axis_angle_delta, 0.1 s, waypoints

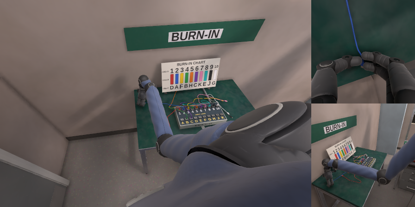R 832 -411 2, 5 8 -100, -58 81 4, 0, tips 0 -14 158, 15 5 159, -15 11 159. Base. Head -35 50. Camera 120 -50 952, 52 -36 -77, -57 -82 0

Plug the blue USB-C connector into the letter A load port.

position: 0.0 0.0 -0.1; rotation: -0.83 0.55 0.05 0.4; thumb: 0.0 0.3 -0.1; index: 0.0 0.0 0.0; middle: 0.0 -0.1 -0.1
base: 0.0 0.1 0.0
head: 0.1 -0.1
